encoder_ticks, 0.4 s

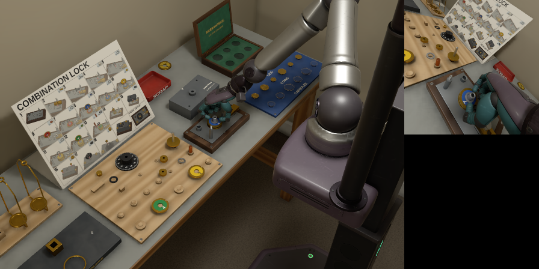R joints 61 68 41 110 -37 0 -31, 487 -75 33, -4 12 -99, 91 42 2, 16, tips 17 25 107, 17 69 108, 7 44 72, -10 40 63, -22 40 57. Torso joints 792. Base. Camera -231 985 1272, 41 -57 -71, -81 -59 0
2744,2821,2520,3304,1629,2046,1690,16,17,25,107,17,69,108,7,44,72,-10,40,63,-22,40,57,792,0,0,2048

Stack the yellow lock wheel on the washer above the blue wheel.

2757,2792,2541,3319,1637,2064,1698,16,17,25,107,17,68,108,7,44,73,-10,40,65,-21,40,59,792,0,0,2048
